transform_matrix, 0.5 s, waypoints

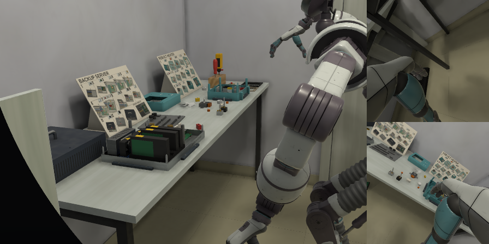R 372 -515 1054, 0 0 -100, 100 0 0, 119, tips 21 -28 143, 30 144 145, 6 145 145. L 328 562 489, -19 20 -96, -81 -58 4, 119, tips 21 13 152, 30 -129 154, 6 -129 155. Base. Camera 69 1598 1325, 39 -87 -29, -92 -40 -4
right matrix: 0.002 1.000 -0.004 0.372 1.000 -0.002 0.000 -0.515 0.000 -0.004 -1.000 1.054; gripper: 0.119; thumb: 0.021 -0.028 0.143; index: 0.030 0.144 0.145; middle: 0.006 0.145 0.145
left matrix: 0.551 -0.812 -0.190 0.328 -0.787 -0.582 0.203 0.562 -0.276 0.038 -0.960 0.489; gripper: 0.119; thumb: 0.021 0.013 0.152; index: 0.030 -0.129 0.154; middle: 0.006 -0.129 0.155
base: 0.000 0.000 0.000

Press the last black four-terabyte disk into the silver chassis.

right thumb: 0.022 -0.028 0.143; middle: 0.006 0.144 0.146
left matrix: 0.531 -0.846 -0.051 0.300 -0.841 -0.533 0.095 0.489 -0.107 -0.008 -0.994 0.428; index: 0.030 -0.129 0.153; middle: 0.006 -0.130 0.154
